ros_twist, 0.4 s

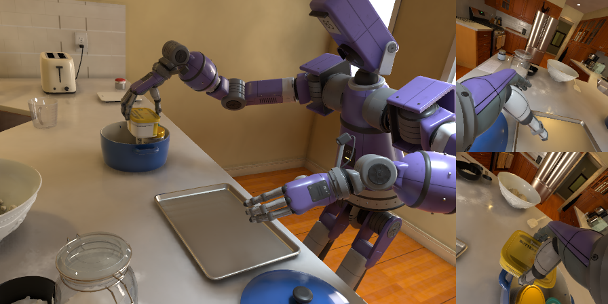R 630 -342 217, 1 -1 -100, 100 2 0, 83, tips 15 -2 125, 20 98 125, 4 95 126, -13 97 122. L 520 210 205, 26 -76 -59, -95 -31 -2, 96, tips 15 12 123, 21 -106 124, 4 -106 125, -13 -107 122. Camera 954 746 588, -48 -79 -39, -87 47 11

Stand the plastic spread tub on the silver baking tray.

right_twist: {linear: {x: -0.052, y: 0.212, z: -0.025}, angular: {x: 0.00, y: 0.00, z: -0.01}}
right_gripper: {position: 0.068}
right_thumb: {thumb_x: 0.000, thumb_y: 0.000, thumb_z: 0.000}
right_index: {index_x: 0.000, index_y: 0.000, index_z: 0.000}
right_middle: {middle_x: 0.000, middle_y: 0.000, middle_z: 0.000}
right_ring: {ring_x: 0.000, ring_y: 0.000, ring_z: 0.000}
left_twist: {linear: {x: 0.009, y: 0.061, z: -0.027}, angular: {x: -0.23, y: -0.03, z: 0.07}}
left_gripper: {position: 0.096}
left_thumb: {thumb_x: 0.000, thumb_y: 0.000, thumb_z: 0.000}
left_index: {index_x: 0.000, index_y: 0.000, index_z: 0.000}
left_middle: {middle_x: 0.000, middle_y: 0.000, middle_z: 0.000}
left_ring: {ring_x: 0.000, ring_y: 0.000, ring_z: 0.000}
